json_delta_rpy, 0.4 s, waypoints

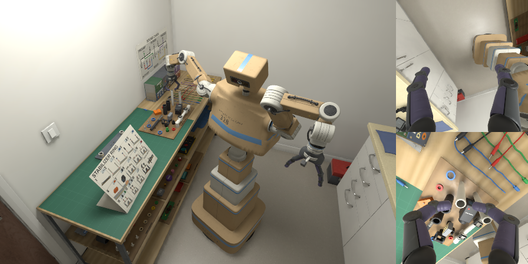R -103 -767 156, 1 0 -100, -85 53 0, 36, tips 0 -27 130, 0 26 131. L 222 454 384, 0 0 -100, 0 -100 0, 126, tips 0 75 146, 0 -74 147. Base. Camera 1005 568 1164, -56 -52 -65, -69 73 1

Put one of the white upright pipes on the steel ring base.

{"right": {"position": {"x": 0.6, "y": -0.2, "z": -22.5}, "rotation": {"roll": 0.2, "pitch": 0.1, "yaw": -0.8}, "thumb": {"thumb_x": 0.0, "thumb_y": 0.1, "thumb_z": 0.0}, "index": {"index_x": 0.0, "index_y": 0.1, "index_z": -0.2}}, "left": {"position": {"x": 0.1, "y": 0.0, "z": 0.1}, "rotation": {"roll": 0.0, "pitch": -0.1, "yaw": 0.0}}, "base": {"forward": 0.4, "left": 0.2, "turn_left": 0.1}}
